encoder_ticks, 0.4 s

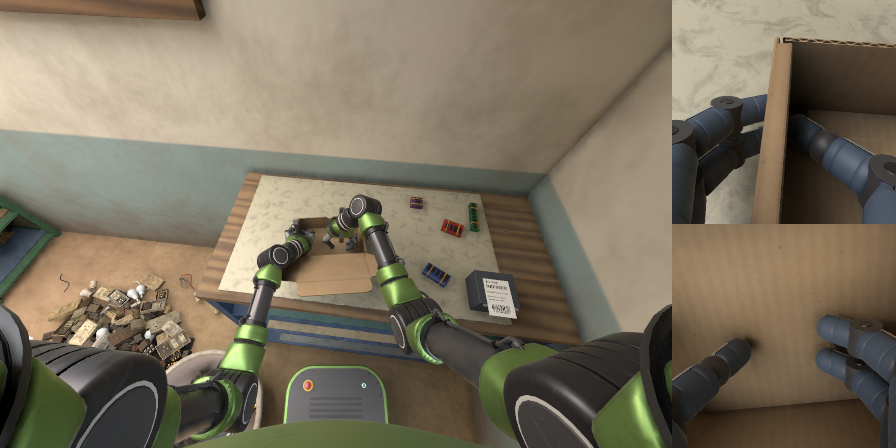R joints -15 19 75 39 -84 102, 563 -17 888, 1 0 -100, 3 -100 0, 41, tips 0 -30 146, 12 29 147, -12 28 146. L joints -6 -3 90 46 -42 57, 617 133 898, 79 10 -60, 9 -99 -6, 5, tips 0 9 142, 12 -14 144, -12 -13 145. Torso joints 725. Base. Head 0 56. Camera 97 -1 1719, 56 0 -83, 0 -100 0
1873,2266,2897,2490,1095,3214,41,0,-30,146,12,29,147,-12,28,146,1976,2015,3072,2575,1570,2694,5,0,9,142,12,-14,144,-12,-13,145,725,0,0,2048,2048,2686

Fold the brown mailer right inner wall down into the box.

1873,2266,2884,2492,1100,3210,46,0,-31,146,12,30,147,-12,32,148,1985,2010,3026,2671,1608,2598,12,0,13,142,12,-17,145,-12,-16,145,723,0,0,2048,2049,2686
